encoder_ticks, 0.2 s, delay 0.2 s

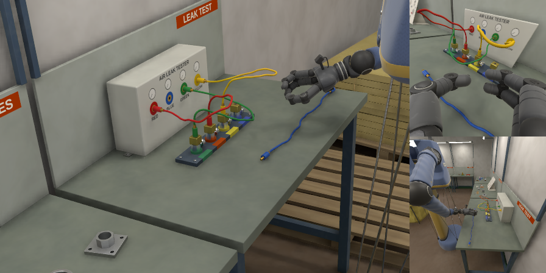R joints 28 76 -112 123 61 -10 128, 470 -378 124, 89 30 -34, 36 -93 11, 25, tips 0 -24 158, 15 23 160, -15 23 160. Torso joints 934. Base. Camera 142 1365 852, 30 -85 -44, -95 -30 -7
2372,2912,773,3447,2744,1938,3508,25,0,-24,158,15,23,160,-15,23,160,934,0,0,2048

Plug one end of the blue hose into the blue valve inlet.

2438,3089,800,3496,2429,1980,3584,25,0,-24,159,15,23,160,-15,23,160,933,0,0,2048
